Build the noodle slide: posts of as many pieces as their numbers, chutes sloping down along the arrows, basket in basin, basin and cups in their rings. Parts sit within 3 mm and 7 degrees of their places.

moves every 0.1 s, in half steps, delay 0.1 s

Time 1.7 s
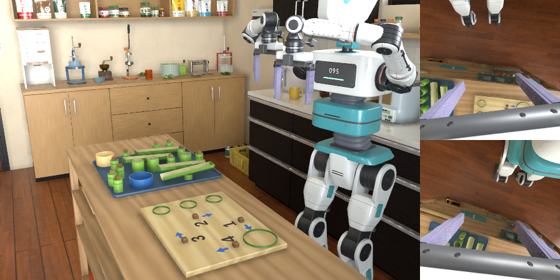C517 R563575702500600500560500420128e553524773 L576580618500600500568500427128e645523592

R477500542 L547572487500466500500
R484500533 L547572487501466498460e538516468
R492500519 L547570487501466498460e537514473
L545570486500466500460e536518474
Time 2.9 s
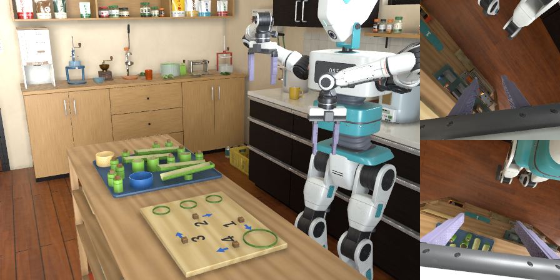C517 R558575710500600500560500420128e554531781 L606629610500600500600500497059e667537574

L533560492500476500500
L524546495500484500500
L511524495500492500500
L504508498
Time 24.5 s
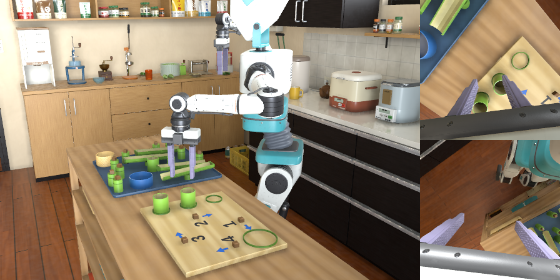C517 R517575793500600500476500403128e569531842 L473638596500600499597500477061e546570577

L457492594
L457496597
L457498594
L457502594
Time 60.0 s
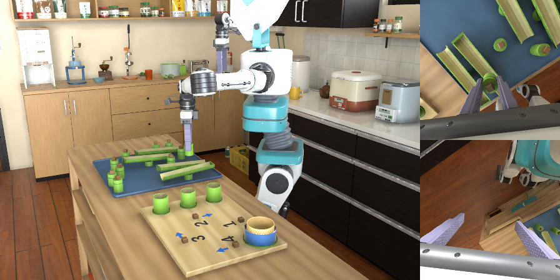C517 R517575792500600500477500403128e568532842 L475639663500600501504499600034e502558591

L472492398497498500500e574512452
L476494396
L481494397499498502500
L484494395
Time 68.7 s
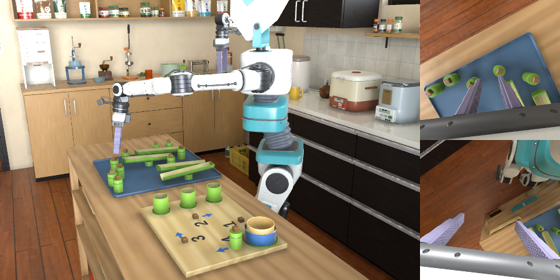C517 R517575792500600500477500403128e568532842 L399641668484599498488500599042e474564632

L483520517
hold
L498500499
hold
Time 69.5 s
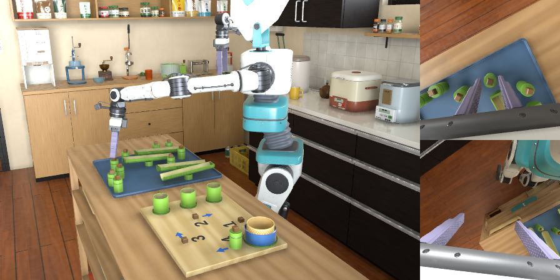C517 R517575792500600500477500403128e568532842 L394651673483598498488500599042e472571642

L500534500500500500485
L500514500
L500506500
hold
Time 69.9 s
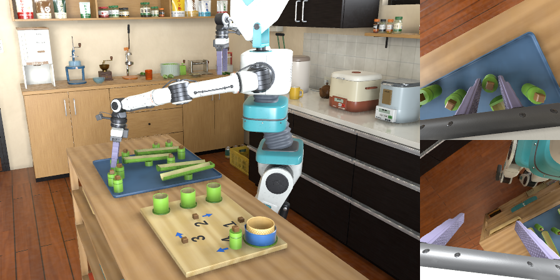C517 R517575792500600500477500403128e568532842 L395658673483599498488500599042e472574643

hold
hold
hold
hold
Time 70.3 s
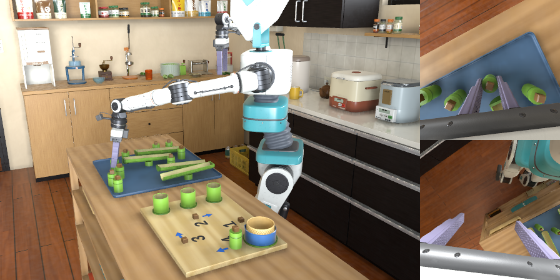C517 R517575792500600500477500403128e568532842 L394659673483598498488500599034e472574643

hold
L500468500
L502436497
L509416484500496500500e505448459
L519418467500494500500e509446443
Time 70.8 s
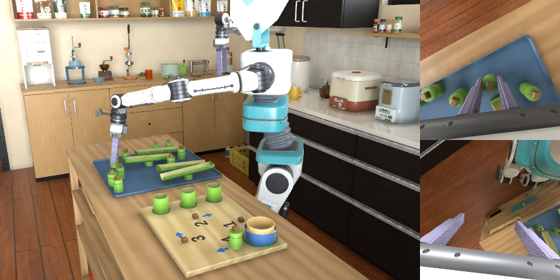C517 R517575792500600500477500403128e568532842 L394652673482598498488500599034e472570641

L533438440501490498500
L545464417501488498500
L551480406501488498500
L552486404500486497500
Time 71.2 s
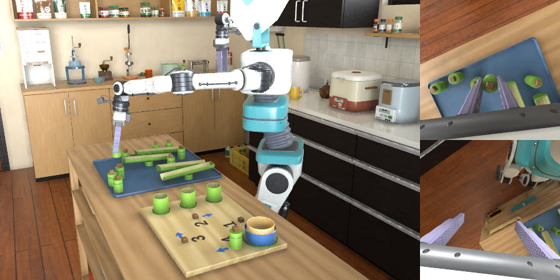C517 R517575792500600500477500403128e568532842 L403638658482598497480500598034e479560618

L553488405500486497500
L553492405500488500500
L553494403500488500500
L552496404500486497500
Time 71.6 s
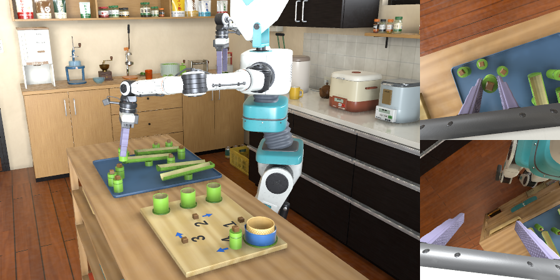C517 R517575792500600500477500403128e568532842 L413635639482598495472500596034e489559604

L551498406500486497500
L552500404498486499500
L553500403500486500500
L552500404500488500500
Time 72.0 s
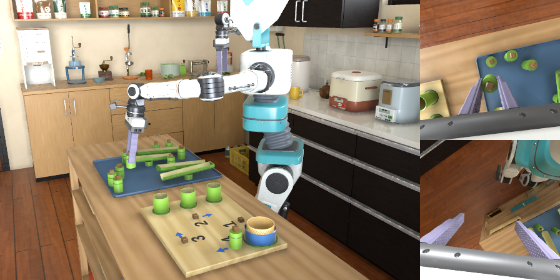C517 R517575792500600500477500403128e568532842 L425635618484598493462500592034e503560590

L552502404498488499500
L552504404498486499500
L553504405501486498500
L553504405501488498500
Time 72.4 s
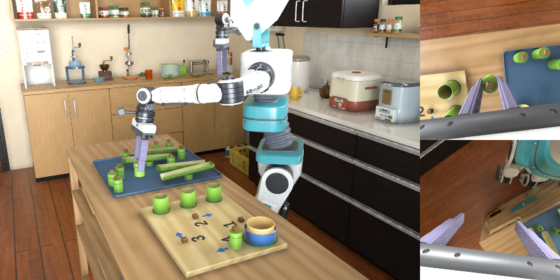C517 R517575792500600500477500403128e568532842 L436635597484598492453500588034e519562582

L552506404498488499500
L552506404498486499500
L552506404500486500500e553514491
L552508404500486500500e551518495
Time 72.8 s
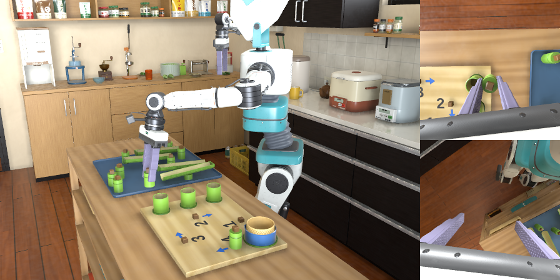C517 R517575792500600500477500403128e568532842 L448636575486599491444500583034e533564578

L551510406500486500500
L551512406498488499500
L552512404497488500500
L552512404497486500500
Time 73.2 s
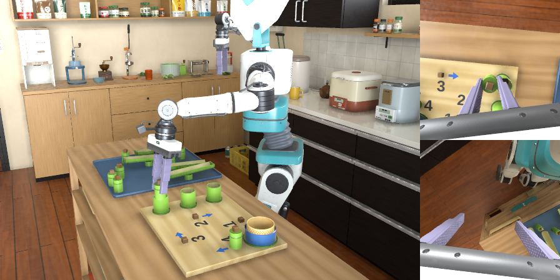C517 R517575792500600500477500403128e568532842 L460639554487599490436500577034e542567576

L553516405498486499500
L551518406500486500500e509506501
L550522407500488500500e499508502
L546526415497488500500
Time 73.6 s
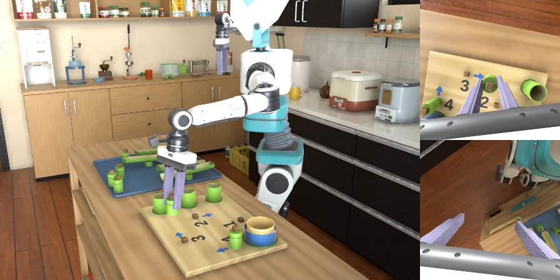C517 R517575792500600500477500403128e568532842 L472642533488599488428500570034e546568576

L534532436497490500500
L522532456498494499500
L509518477
L503504492
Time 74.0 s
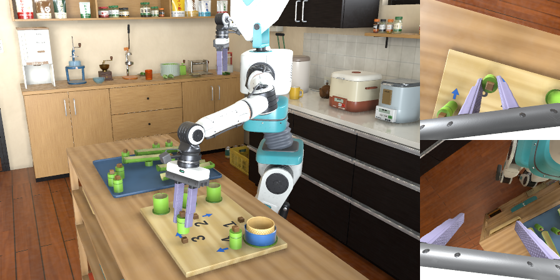C517 R517575792500600500477500403128e568532842 L480649518489599487423500564034e541568576

hold
hold
L502508501
L502516501
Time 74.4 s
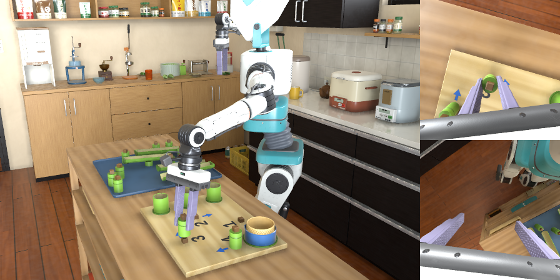C517 R517575792500600500477500403128e568532842 L480649517489599487423500564034e542568576

L500518500
L500518500
L500520500
L500522500
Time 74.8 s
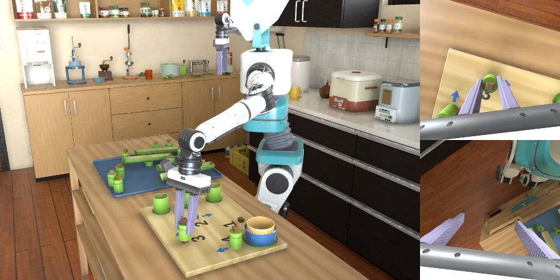C517 R517575792500600500477500403128e568532842 L480653517489599487423500564034e541568576

L500514500
hold
hold
L500502500500498500511
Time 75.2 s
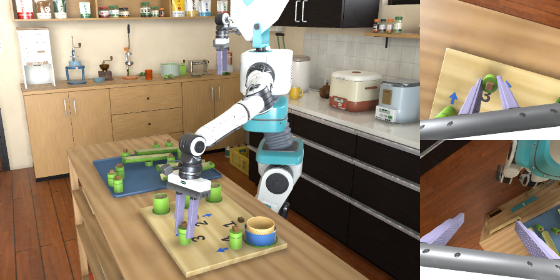C517 R517575792500600500477500403128e568532842 L480656517489598487423500564034e539568577

hold
L500500500
hold
hold
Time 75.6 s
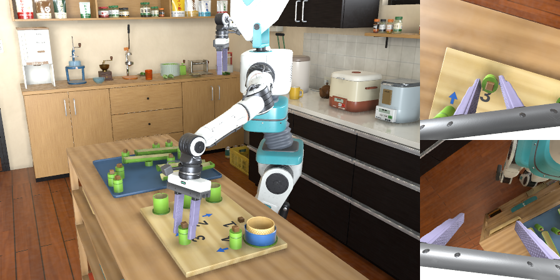C517 R517575792500600500477500403128e568532842 L480656517489598486423500564045e539568577

hold
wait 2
L499470502
L498438506501502498500
L490422525e524500498
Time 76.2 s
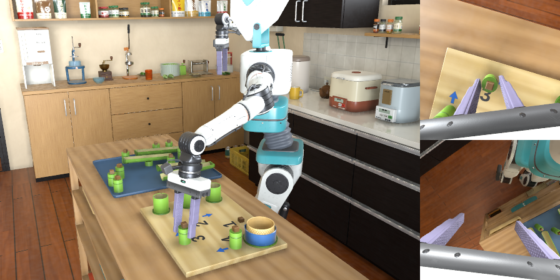C517 R517575792500600500477500403128e568532842 L480651518489599487423500564045e542567576

L477420545501500498500e520500497
L462434566502500497500e507500500
L453452582e496496499
L447466590504502498500e492494501
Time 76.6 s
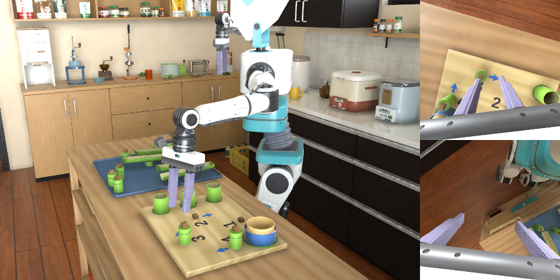C517 R517575792500600500477500403128e568532842 L475637527490599488423501564045e545568576

L449478594504502498500e480496500
L448484596504502498500
L448488596504500498500
L447492595504500498500
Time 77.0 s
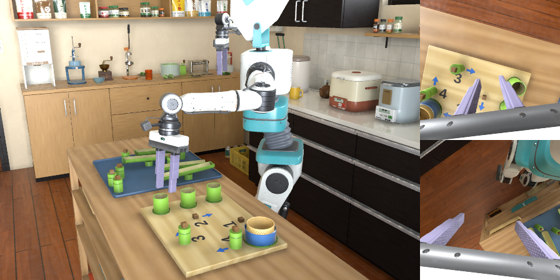C517 R517575792500600500477500403128e568532842 L464631547492599489424501565045e541566576

L447496595504502498500
L447498595504502498500
L448500596504502498497
L448502596504502498500
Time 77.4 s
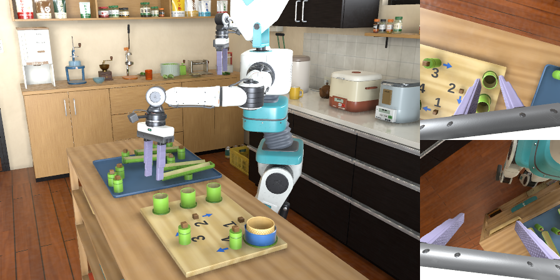C517 R517575792500600500477500403128e568532842 L452630568493599492425500566045e532564578

L447504595504502498500
L447506595
L447506595504500498500
L449508594504502498500
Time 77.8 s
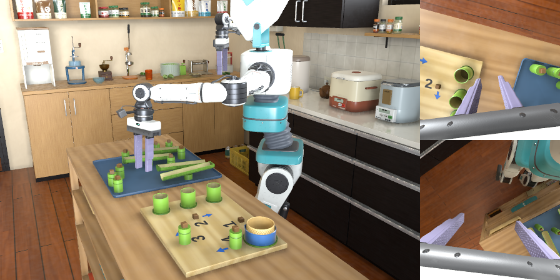C517 R517575792500600500477500403128e568532842 L440631589495600493425500567042e518562582

L448510593504502498500e434486541
L448512593
L447512595503502500500
L449516594
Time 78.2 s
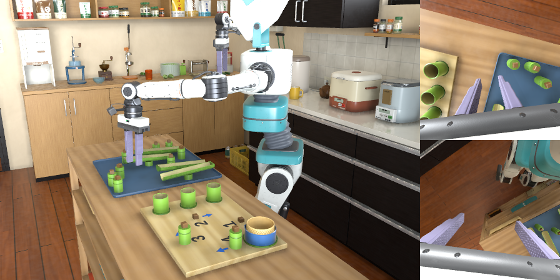C517 R517575792500600500477500403128e568532842 L427633613497600496426500567042e498560594

L448516593503500500500
L448518593504500498500
L449522591
L450526590503502500500
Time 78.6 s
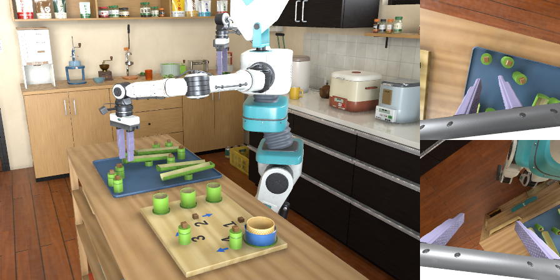C517 R517575792500600500477500403128e568532842 L417637631499600498426500568042e487561605

L452530584503502500500
L463534565
L476532544
L488518521502500501500
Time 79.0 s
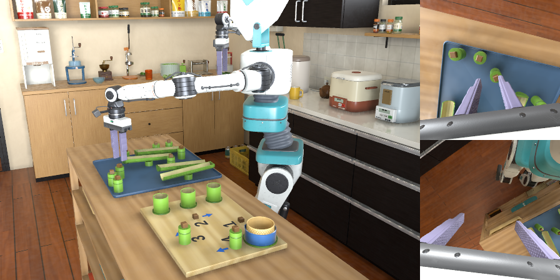C517 R517575792500600500477500403128e568532842 L407643649500600500427500568042e477565623

L496506505
hold
hold
L498538499
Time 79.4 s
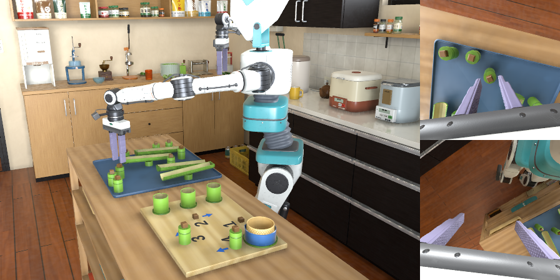C517 R517575792500600500477500403128e568532842 L406646652500600500427500568042e475566626

L498574499
L501566498
L500534500500502500485
L500512500
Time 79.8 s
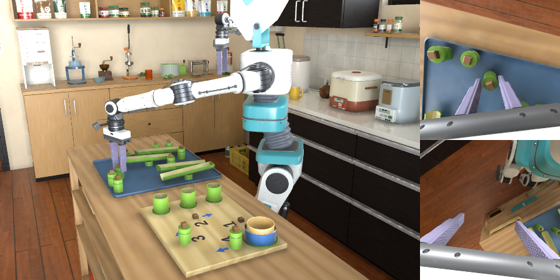C517 R516575792500600500477500403128e568532842 L405657652500600500427500568042e475572629

L500504500
hold
hold
L500502500500500500493
L500502500500500500504
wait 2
L500472500
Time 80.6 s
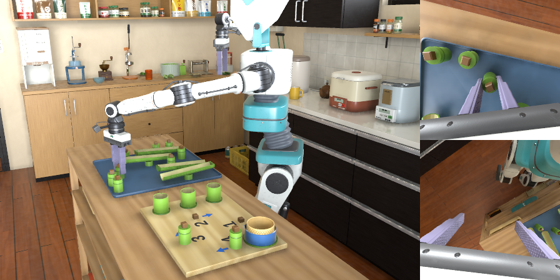C517 R517575792500600500477500403128e568532842 L405658652500600500428500569034e475573630

L502442497
L517426483500502500500
L539430466500506500500
L558446451500510500500
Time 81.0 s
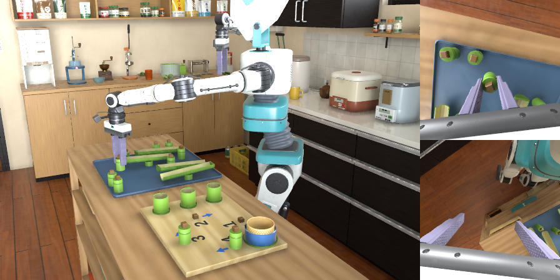C517 R517575792500600500477500403128e568532842 L408646649499600500429500570034e476567624

Re498500499 L572464438501512498500e556472409
L578474433500512497500
L578480433500512497500
L578486433501512498500
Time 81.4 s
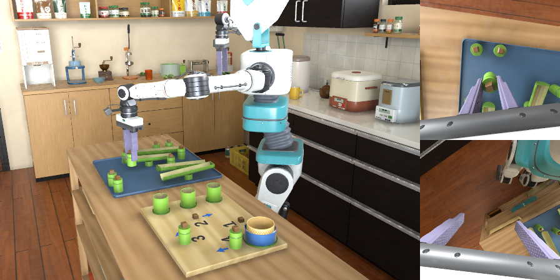C517 R517575792500600500477500403128e568532842 L426638634499600500436500577034e493561599

L579488431501512498500
L579488431500512497500
L579490431500512497500
L578492430501512498500
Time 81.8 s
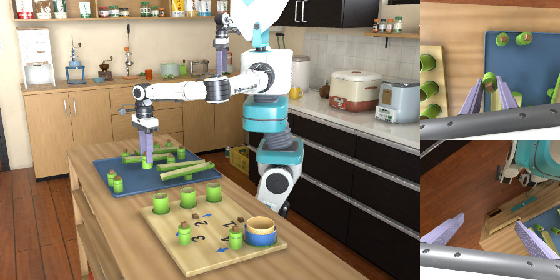C517 R517575792500600500477500403128e568532842 L443635619499600500443500582034e511562585

L579494431501510498500
L578494433500510497500
L578496433498512499500
L578498430498512499500
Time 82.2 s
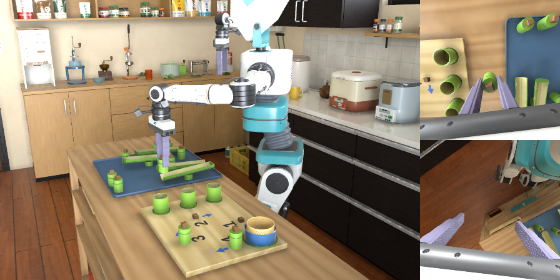C517 R517575792500600500477500403128e568532842 L461634603499600500451499587034e532564578

L578498430501512498500e591520490
L579500431501512498500
L578502433498512499500
L579502431498512499500
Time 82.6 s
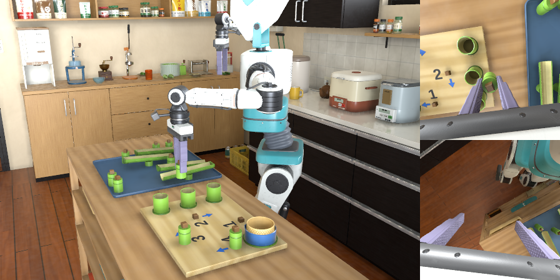C517 R517575792500600500477500403128e568532842 L478634588499600500459500591034e553568576

L579504431500510500500e585512512
L579506431500510500500e577514516
L578508433500512497500e570512519
L579510431500512497500
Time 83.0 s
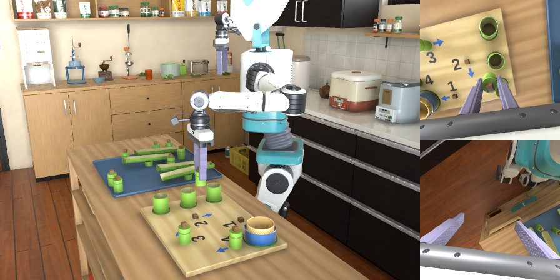C517 R517575792500600500477500403128e568532842 L494635575499600501466499594034e567570579

L578514430498512499500
L576518432500512500500e555502523
L575522433500512500500e548504522
L572530438498512499500e538506520
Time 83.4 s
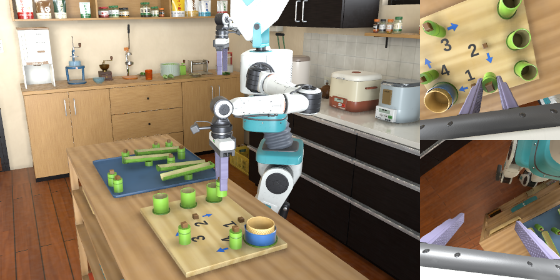C517 R517575792500600500477500403128e568532842 L513639558500600501476499597034e583571585

L565538444498510499500e532506518
L545542458500508500500e519508511
L528542475498506499500e510510507
L513526489e500510503
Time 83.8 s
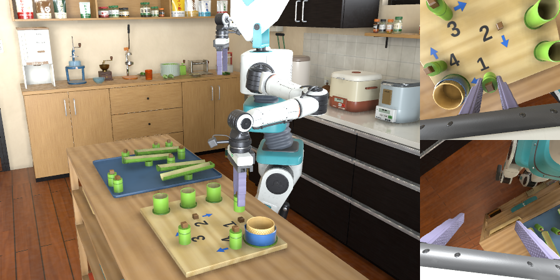C517 R517575792500600500477500403128e568532842 L523647549500600501482499598034e587572587

Le503502502
hold
hold
hold
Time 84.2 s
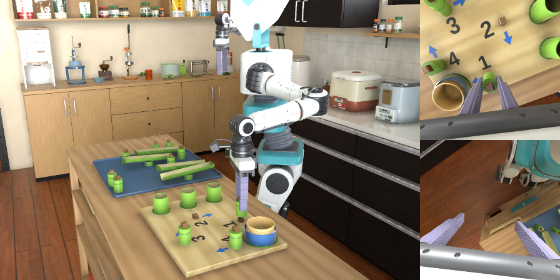C517 R517575792500600500477500403128e568532842 L524649548500600500482500598034e588573588

hold
L497508500
L497516500
L500520500
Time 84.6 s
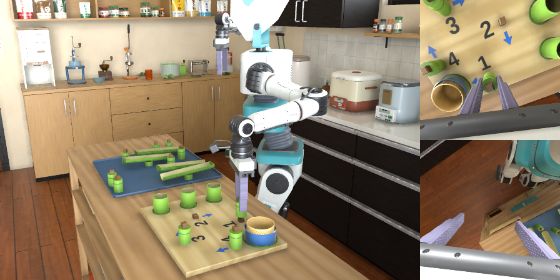C517 R517575792500600500477500403128e568532842 L524650548501600500482500598034e587573587

L501520498
L500520500
L500520500
L500512500
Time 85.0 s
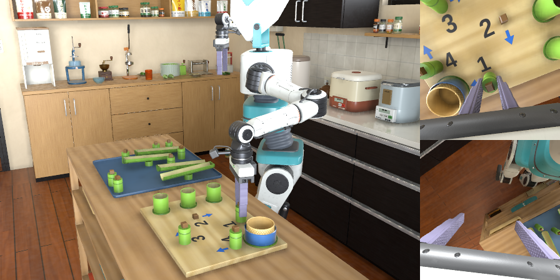C517 R517575792500600500477500403128e568532842 L524655548501600500482500598034e587574587

hold
hold
L500502500502500501511
hold
hold
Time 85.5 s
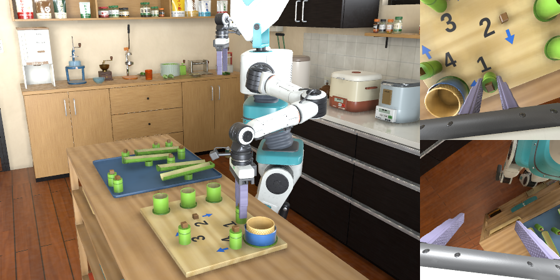C517 R517575792500600500477500403128e568532842 L524655548500600500482500598034e587574587

hold
hold
hold
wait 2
L500468500e503498502
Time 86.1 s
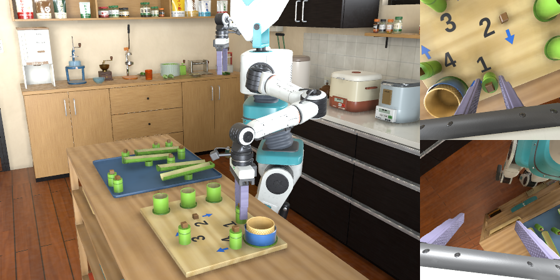C517 R517575792500600500477500403128e568532842 L524656548500600501482499598045e587575587

L498434503
L489418515
L476420530e498478496
L459440554500498500500e490488493
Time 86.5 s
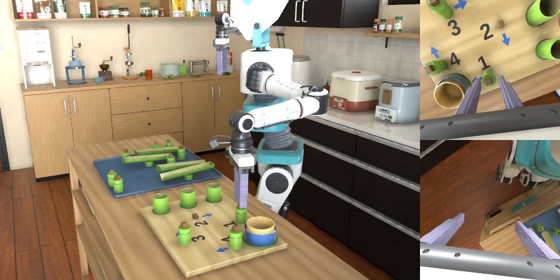C517 R517575792500600500477500403128e568532842 L523644550500600501482499598045e588571588

L443464575e479494488
L438480586500498500500e472498485
L438486589500498500500e466500483
L442490591
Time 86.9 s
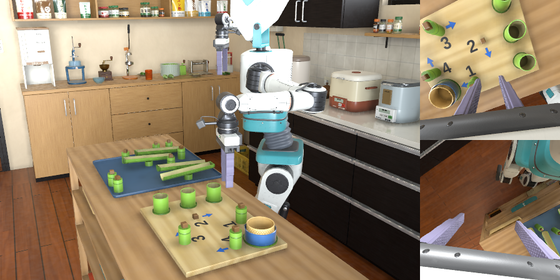C517 R517575792500600500477500403128e568532842 L512634565500600500481500598045e584569585

L442492594503498500500
L445494593
L447496595502498501500e438500480
L448498596e432500481
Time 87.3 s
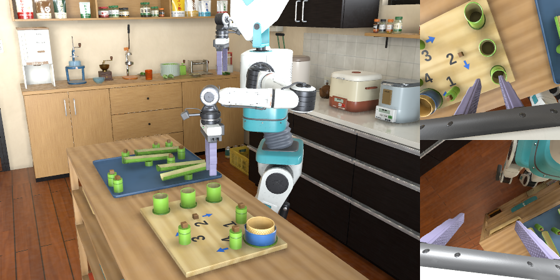C517 R517575792500600500477500403128e568532842 L498632588500600500479500598045e571568579

L450498597500498500500e425494481
L454498598e417494485
L456500599502498501500e410492492
L457502600502496501500e407488495
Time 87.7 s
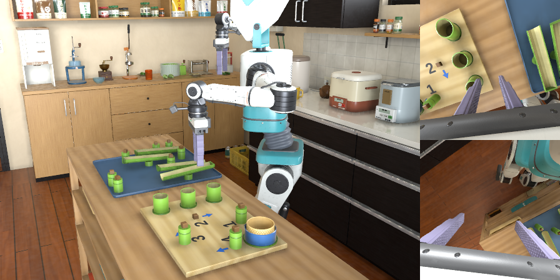C517 R517575792500600500477500403128e568532842 L487632609500600499478501598045e551567576

L461502602e399486503
L465504603
L465504603502498501500
L468506603
